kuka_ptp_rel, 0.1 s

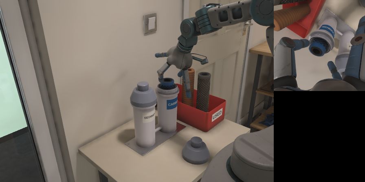R joints 117 -101 23 93 4 36 -85, 486 -318 287, 43 -19 -88, 41 91 1, 80, tips 0 -50 157, 124 0 139, 0 50 157, -123 0 139. Torso joints 593. Camera 6 592 716, 53 -73 -43, -82 -57 -5

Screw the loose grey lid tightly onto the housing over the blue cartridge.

PTP_REL {A1 0.13, A2 -0.28, A3 -1.55, A4 0.41, A5 0.16, A6 1.16, A7 -0.03}
GRIP(80.1)
